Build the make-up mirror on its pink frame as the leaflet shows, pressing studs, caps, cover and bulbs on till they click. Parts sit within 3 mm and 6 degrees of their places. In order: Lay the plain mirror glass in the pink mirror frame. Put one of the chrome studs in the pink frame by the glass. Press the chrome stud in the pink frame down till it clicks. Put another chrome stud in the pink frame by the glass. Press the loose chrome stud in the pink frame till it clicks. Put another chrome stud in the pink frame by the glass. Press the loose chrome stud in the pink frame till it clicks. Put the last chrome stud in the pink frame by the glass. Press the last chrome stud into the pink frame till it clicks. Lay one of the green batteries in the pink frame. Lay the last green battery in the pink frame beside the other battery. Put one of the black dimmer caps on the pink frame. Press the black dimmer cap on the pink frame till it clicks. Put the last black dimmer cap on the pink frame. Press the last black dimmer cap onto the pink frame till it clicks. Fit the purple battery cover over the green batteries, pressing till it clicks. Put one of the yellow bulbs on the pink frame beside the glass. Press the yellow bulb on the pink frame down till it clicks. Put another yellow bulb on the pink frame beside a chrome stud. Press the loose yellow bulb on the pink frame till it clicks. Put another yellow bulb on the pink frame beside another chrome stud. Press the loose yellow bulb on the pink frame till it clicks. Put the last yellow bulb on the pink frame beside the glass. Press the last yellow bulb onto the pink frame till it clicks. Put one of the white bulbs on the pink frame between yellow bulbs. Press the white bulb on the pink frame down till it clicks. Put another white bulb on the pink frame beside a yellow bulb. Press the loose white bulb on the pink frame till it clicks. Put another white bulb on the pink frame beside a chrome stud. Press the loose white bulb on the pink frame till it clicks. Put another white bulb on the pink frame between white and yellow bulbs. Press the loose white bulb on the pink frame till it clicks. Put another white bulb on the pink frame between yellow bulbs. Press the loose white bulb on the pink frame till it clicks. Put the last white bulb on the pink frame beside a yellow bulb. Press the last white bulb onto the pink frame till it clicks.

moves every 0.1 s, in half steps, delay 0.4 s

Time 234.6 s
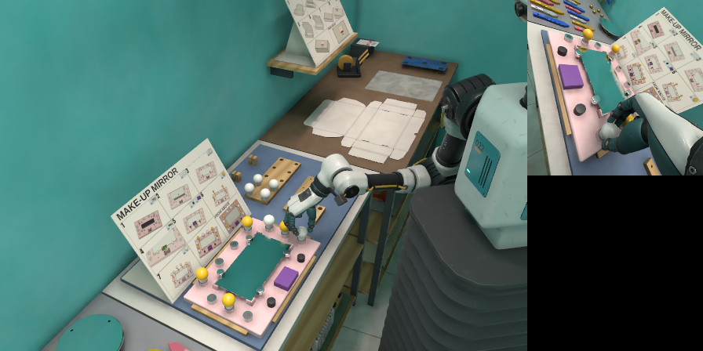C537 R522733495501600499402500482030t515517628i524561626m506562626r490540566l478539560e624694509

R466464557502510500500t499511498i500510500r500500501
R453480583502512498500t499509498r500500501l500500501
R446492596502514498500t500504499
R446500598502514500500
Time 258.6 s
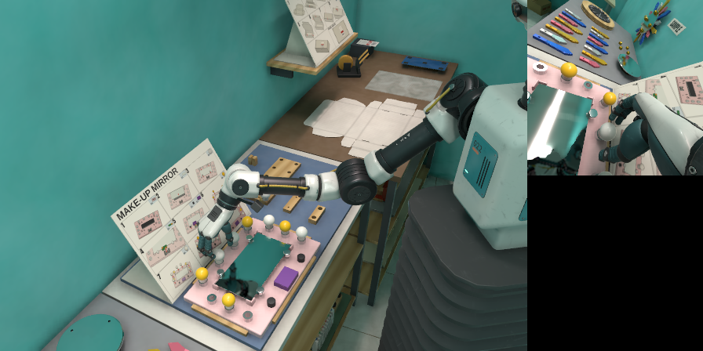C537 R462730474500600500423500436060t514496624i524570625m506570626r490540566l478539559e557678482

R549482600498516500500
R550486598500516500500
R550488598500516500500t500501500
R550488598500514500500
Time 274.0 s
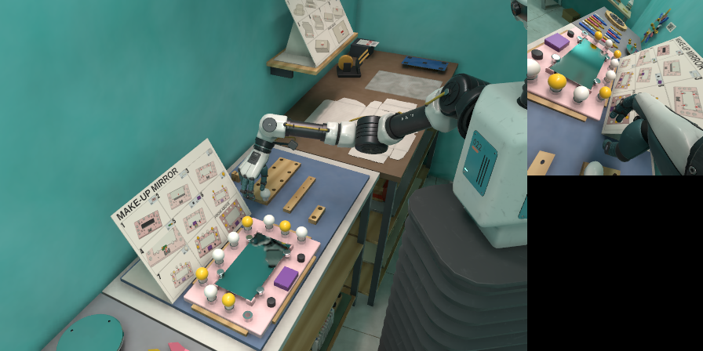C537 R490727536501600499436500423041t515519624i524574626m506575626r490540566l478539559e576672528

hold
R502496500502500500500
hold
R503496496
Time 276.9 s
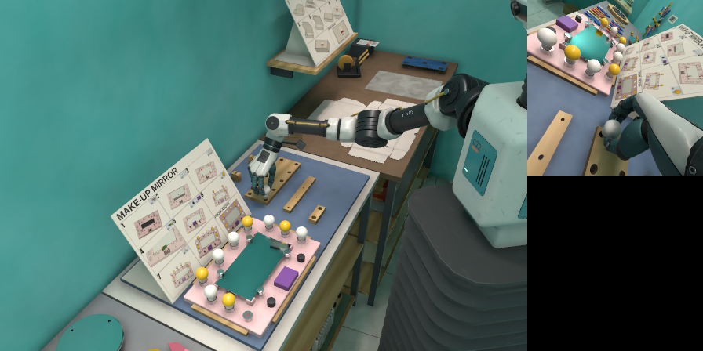C537 R495734547500600500436500423028t515524624i524567625m506567625r490540562l479539556e577669532

R482466395496480497500r500501498l500501499
R482472393496480497500
R485480392496480497500
R487486390496480497500r500501498l500501499
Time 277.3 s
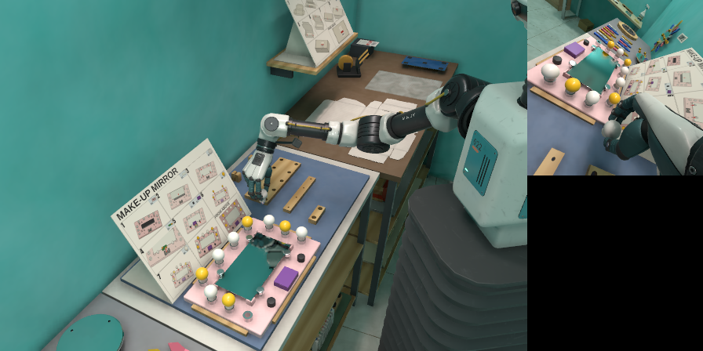C537 R493725528503600498447500415028t515523624i524566626m506567626r490541559l479539553e577673528

R489490390498478500500
R489494388498478500500
R491498389498478500500
R494500387500478500500
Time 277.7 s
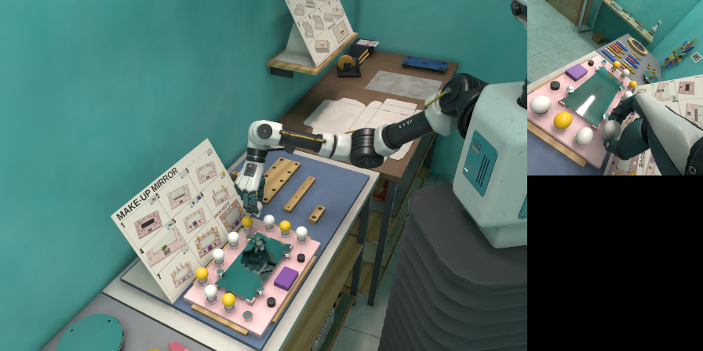C537 R489720506506600497460499408028t515523624i524566626m506567626r490542557l479540552e570677516

R495504389500478502500
R495506389500478502500
R497510390499478504500
R499512392501478504500
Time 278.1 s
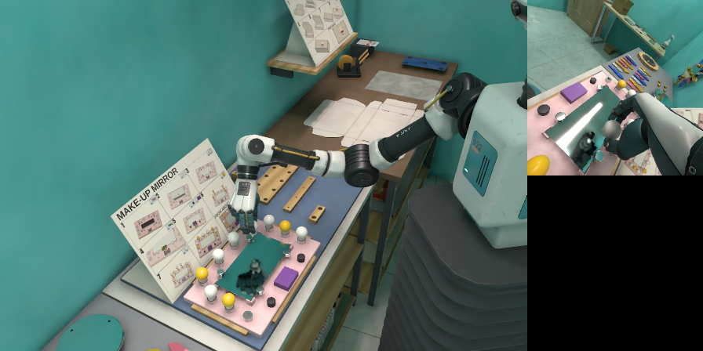C537 R486719483507600496475498403028t515523624i524566626m506567626r490542556l478541551e563680499

R501518391501478504500
R499520390501476506500
R500522398501478506500
R500520411501480506500
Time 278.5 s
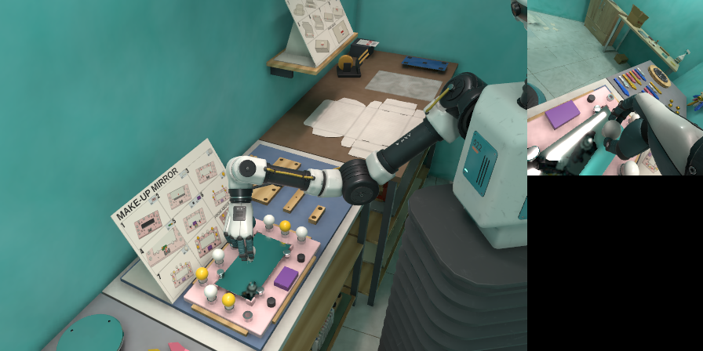C537 R484721460506600497491498400028t515523624i524566626m506567626r490542556l478541551e558680481

R500518429501484506500
R501512451501488506500
R501508472
R502504486500498502500
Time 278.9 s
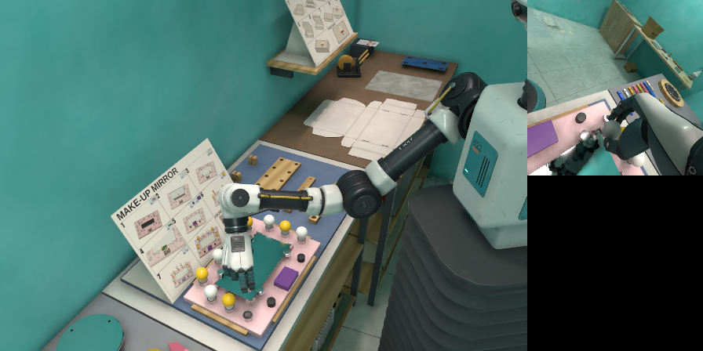C537 R484726438503600499508498400028t515523624i524566626m506567626r490542556l478541551e555676464

R503502496
hold
hold
Rt502515496r499501500l500501500
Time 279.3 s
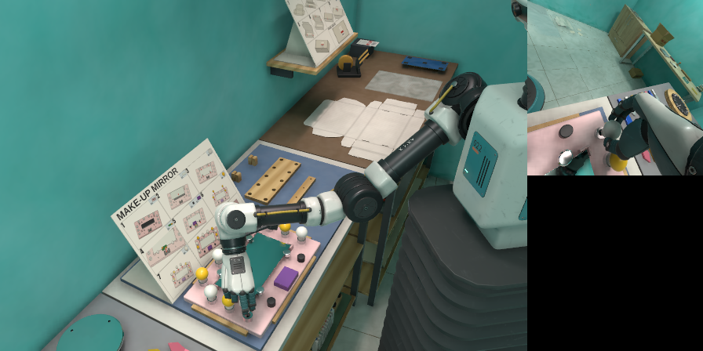C537 R483730427500600499517499401028t515523624i524566626m506567626r490542556l478541551e553671457

hold
hold
R504498499
R504500499
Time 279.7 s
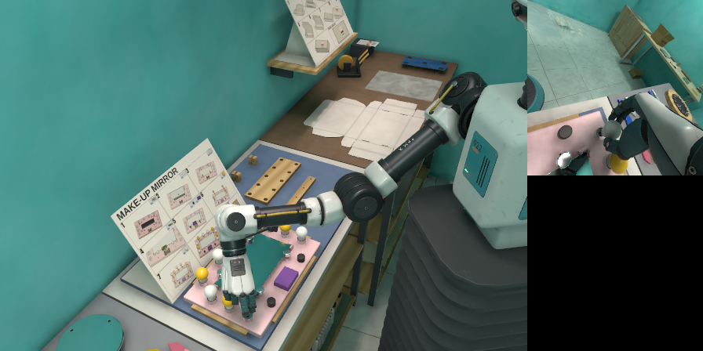C537 R483730426500600499517499401028t515523624i524566626m506567626r490542556l478541551e553671457

R504504499
R502504498
R502506498
R502506500
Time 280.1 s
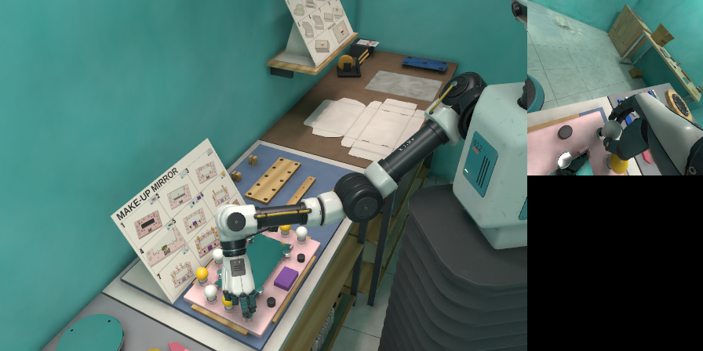C537 R483731426500600499517499401028t516524624i524566626m506567626r490543556l478542551e553671457

R502506500
R502504498
R502506498
R502506498
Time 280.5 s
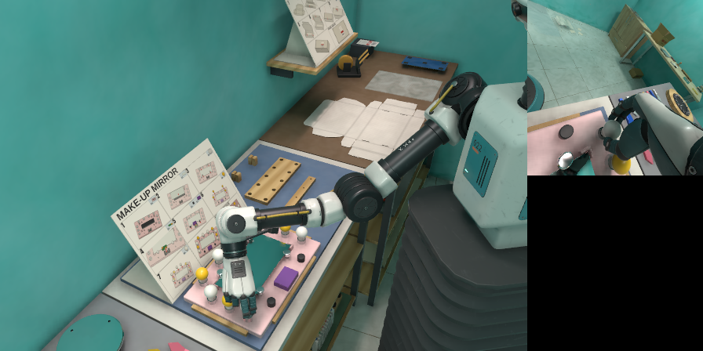C537 R484733426500600499517499401028t516524624i524566626m506567626r490543556l478542551e553671457

hold
hold
R502496498502500500500
hold
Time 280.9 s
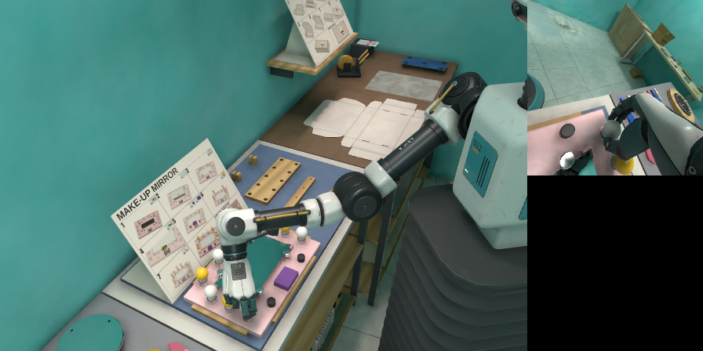C537 R483734427500600499517499401028t516524624i524566626m506567626r490543556l478542551e553671457

hold
R502496498500498500500t501507499i499496499m500496499
Rt500501500i500499500m500499500
Rt500498500i500502500m500502500
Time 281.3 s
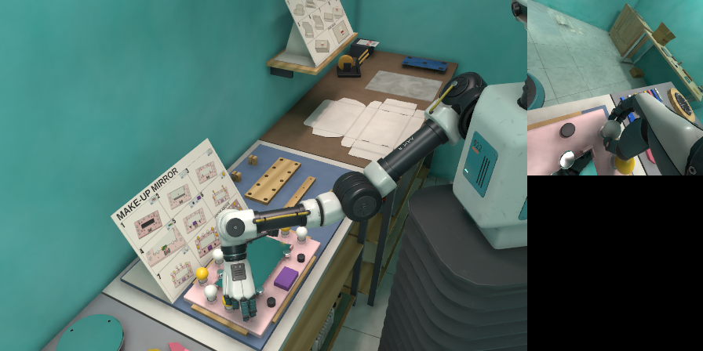C537 R483735427500600500517500401028t516524624i524566626m506567626r490543556l478542551e553671457

R502494498500502500500t500496500i500504500m500504500
R502484498i500504500m500504500
R502476498m500503500
R502472498t500501500i500504500m500504500r500500503l500500502
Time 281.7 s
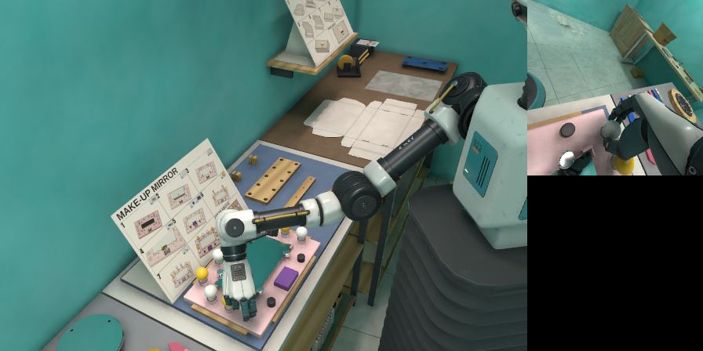C537 R483735426500600500518500402030t516522624i524567626m507567626r490543556l478542551e552670457

R502472498t499507500i500493499m500492499r501497510l501497508
R502476498t499513500i500489499m500487499l501497508
R502484498t500512500i500488499r500498507
R502494498t500509500i499495500m500495500
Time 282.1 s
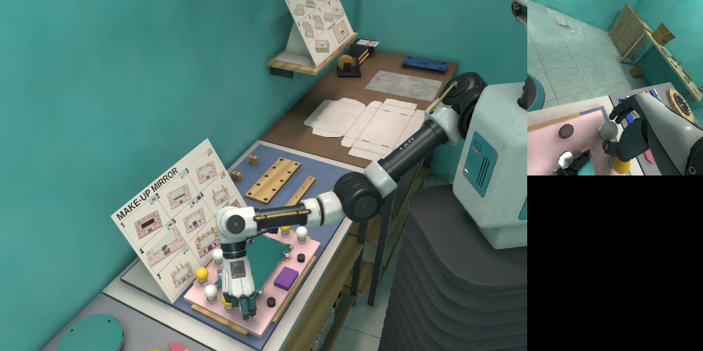C537 R483732427500600500517500401037t516519624i524571626m507571626r490543556l478542551e553671457

Rt500503500i499497500m500498500
R502500498i500501500m499500500
Rt501509497i499495499m499494498r500500499l500500499
R502500498t500501500i500501500m500499500r500500499l501500500
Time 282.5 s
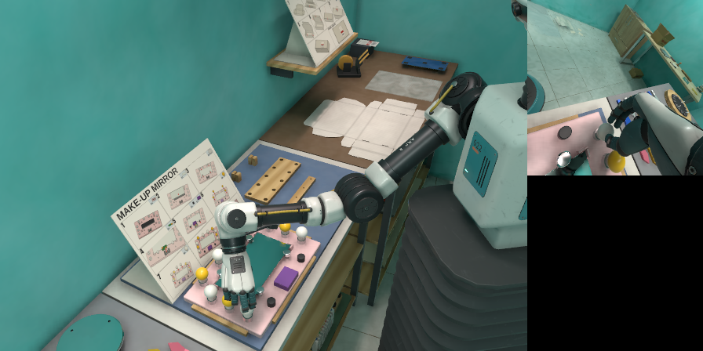C537 R483728427500600500517500401015t515531624i524561625m507560625r490540566l479539559e554672457

R502502498t501511497i499495499m500495498r500500498l500500499
R502508498t502518493i499491497m500492496r500500497l501500497
R504514501t500497501i501500501m500503501r500500501l500500501
R506522499t499492503
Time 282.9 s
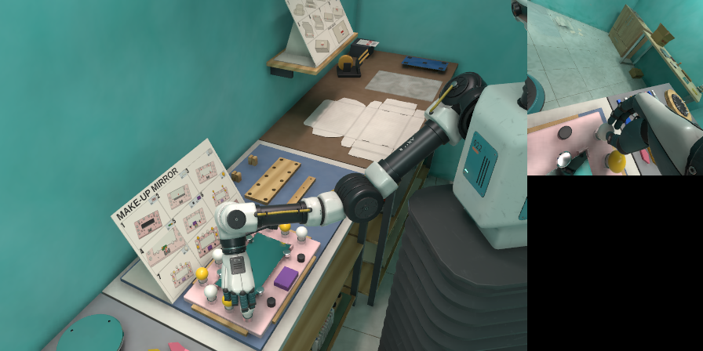C537 R483729427500600500517500401007t515536623i523559625m506557624r490540566l479539559e554672457

R508530499t498487504i501505502r500500502l500500502
R508538501t497487504
R510544502t497486504i500501500
R510546502t496484505m500502501
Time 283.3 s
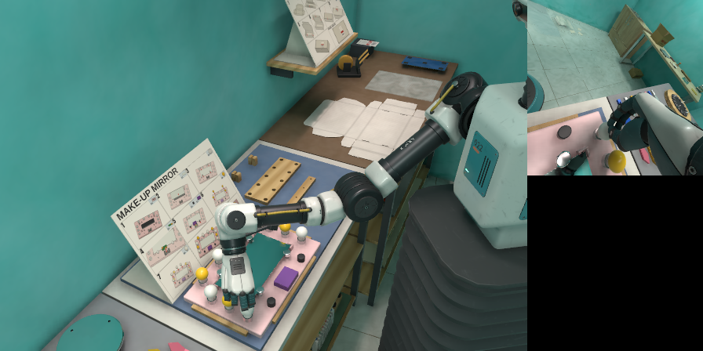C537 R483729426499600499517499401000t517543621i523555624m506555623r490540565l479539558e553671457

Rt496482505
Rt495480505m501502501
Rt495479505
Rt494477505m500499500
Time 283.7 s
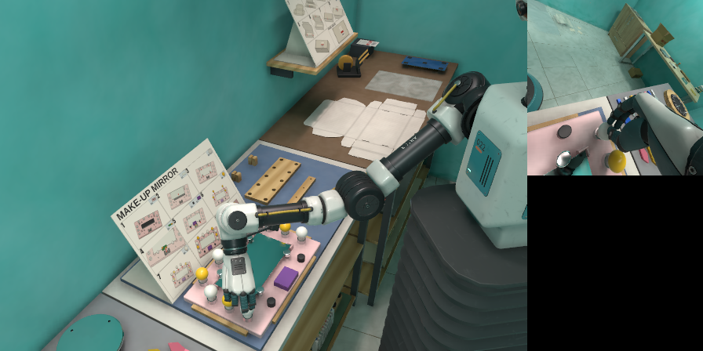C537 R483730427498600500517500401002t517542622i524560626m506559625r490540566l479539560e553670457

R508542501t494475505
R508534501t494474505
R504514501t497474499i500510500m500508499
R499484506i500511500m500508499
R503470507t503503498i499511499m500509499
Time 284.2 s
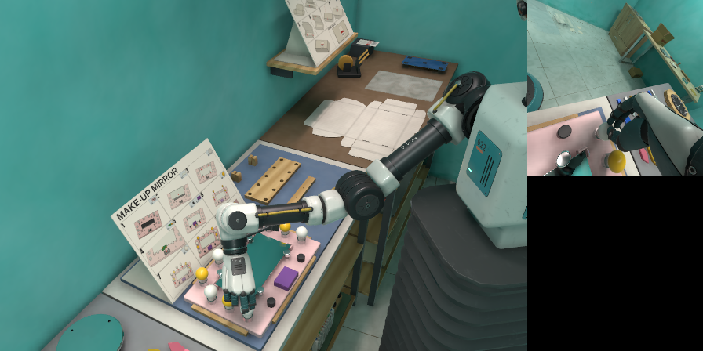C537 R483729426498600500517500401003t517542622i524559626m507561626r490540566l479539560e552670457

R509456504t504501498i499517499m500516499
R527462517498504498500t503501499i500514500m500514500
R554478540497510493500
R574496562495514491500t501498500
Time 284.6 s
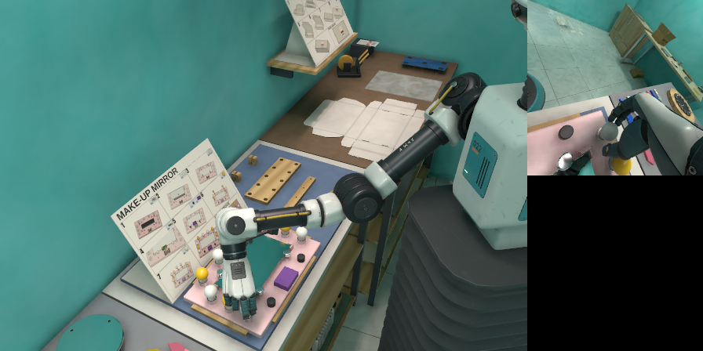C537 R483732426500600500517500401044t511508626i524567626m506568625r490540566l479539560e553671457

R583500570495514491500
R587500572495512491500
R585500570497512491500
R587500570497512491500
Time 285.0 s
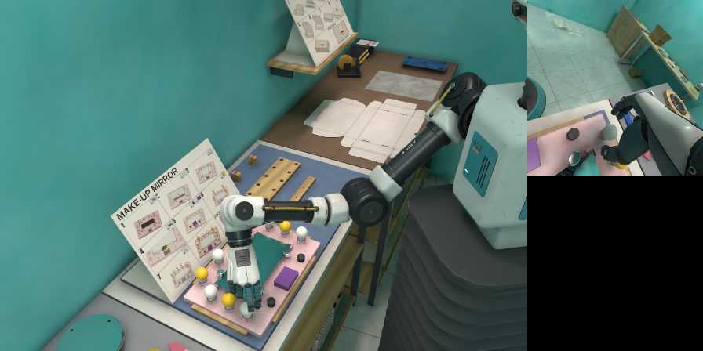C537 R489726431502600499514498401059t514510624i524584625m506583625r490540566l479539560e559678460

R585498568500512490500
R588494566502510490500
R588490562502508488500
R589486560504506487500
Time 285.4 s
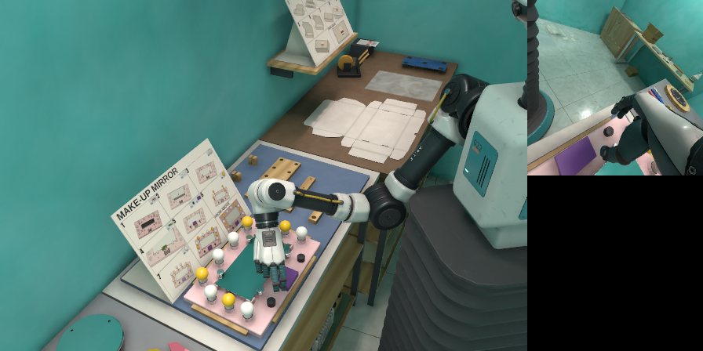C537 R506726446507600495504495400060t515509624i524584626m506584625r490540566l479539560e576692472

R589482559507506485500
R582482553506504487500
R573484546506504487500
R559486535506502489500
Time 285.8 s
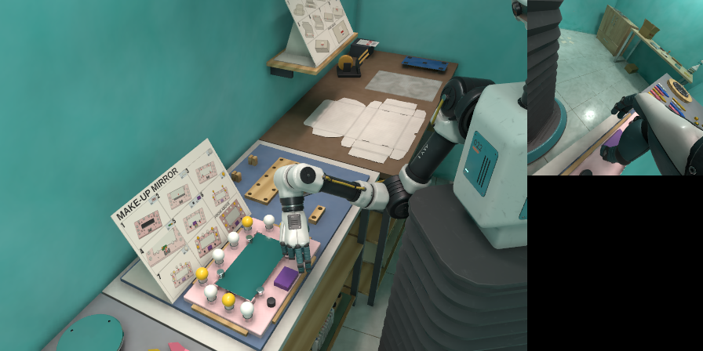C537 R524725460513599495496495400060t515509624i524584626m506584625r490540566l479539560e592697490

R542490524504502491500
R524494512503502494500
hold
hold
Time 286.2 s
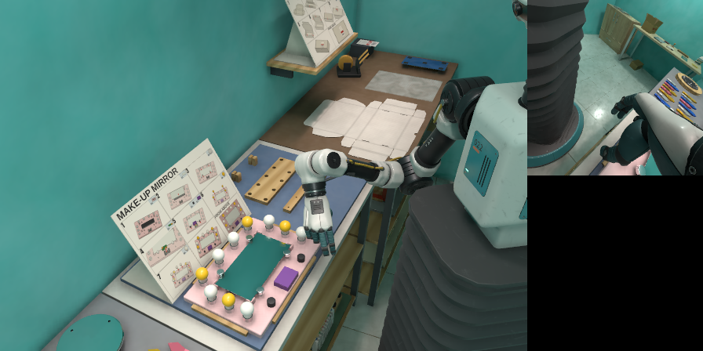C537 R542722472521598499492501400060t515509624i524584626m506584625r490540566l479539560e605694511

R498498498
hold
hold
hold
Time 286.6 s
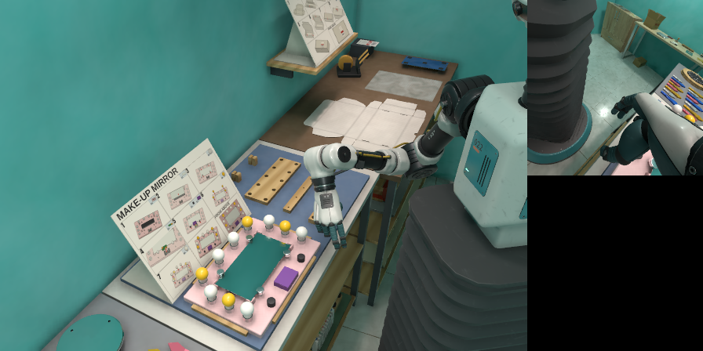C537 R548721475525597501491503400060t515509624i524584626m506584625r490540566l479539560e609690519

hold
hold
hold
hold
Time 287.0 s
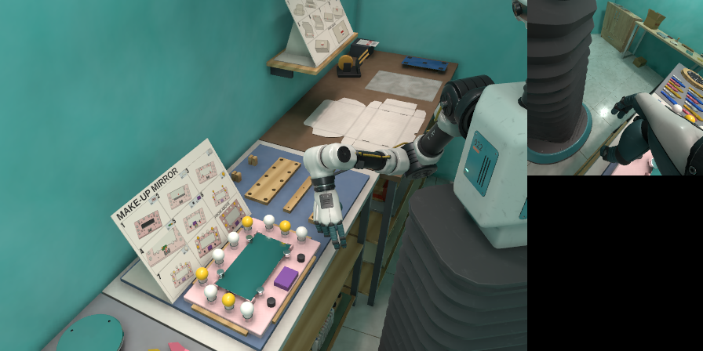C537 R548721475525597501491503400060t515509624i524584626m506584625r490540566l479539560e609689520

hold
hold
hold
hold
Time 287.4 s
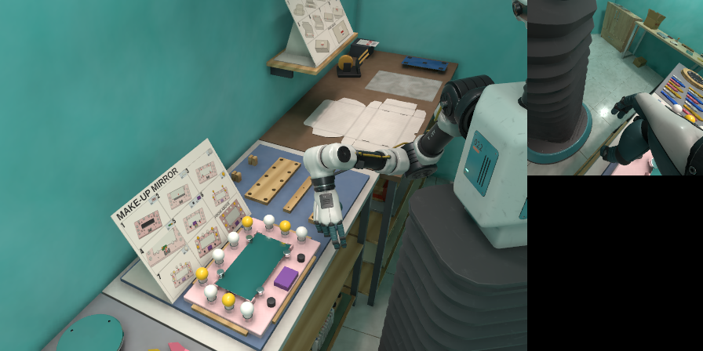C537 R548721475525597501491503400060t515509624i524584626m506584625r490540566l479539560e609689520

done
